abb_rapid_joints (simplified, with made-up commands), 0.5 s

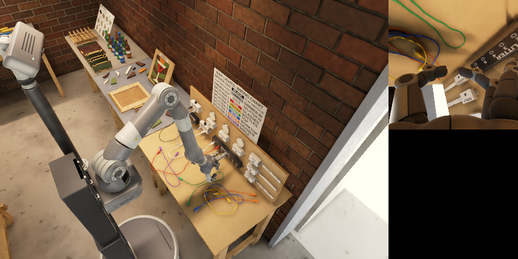R joints -13 55 -20 121 2 -28 -13, 611 -91 954, 50 -19 -85, 76 56 32, 24, tips 0 -25 158, 30 123 159, 0 22 160, -30 124 157. Torso joints 986. Base. Camera 19 -713 2280, 38 56 -74, 83 -56 0
MoveAbsJ [-13.4,55.4,-19.7,120.7,1.6,-27.7,-13.3], v10, fine, tool0;
g_MoveTo 23.7;
Set_thumb [0.0,-24.7,157.7];
Set_index [30.3,122.6,159.0];
Set_middle [0.0,22.3,159.9];
Set_ring [-30.3,124.4,157.3];
Set_torso [985.9];
Set_base [0.0,0.0,0.0];

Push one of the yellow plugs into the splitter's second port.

MoveAbsJ [-19.4,63.8,-31.5,105.8,11.1,6.0,-11.7], v200, fine, tool0;
g_MoveTo 23.8;
Set_thumb [0.0,-24.9,157.2];
Set_index [30.3,125.6,155.9];
Set_middle [0.0,21.9,159.3];
Set_ring [-30.3,124.7,157.2];
Set_base [0.2,0.0,0.0];
